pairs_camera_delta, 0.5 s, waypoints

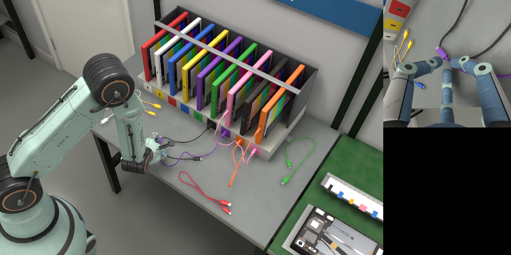R -132 69 1440, 16 -15 98, -13 98 17, 15, tips 0 -17 147, 12 7 146, -13 7 146. Base. Camera 1205, -1 -62 -79

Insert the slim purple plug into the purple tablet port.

position x=+1 y=-6 z=+6 rotation rx=+0.0 ry=+0.5 rz=+0.7 grip=+1 thumb thumb_x=+0 thumb_y=-1 thumb_z=+0 index index_x=+1 index_y=+0 index_z=+0 middle middle_x=-1 middle_y=+0 middle_z=+0
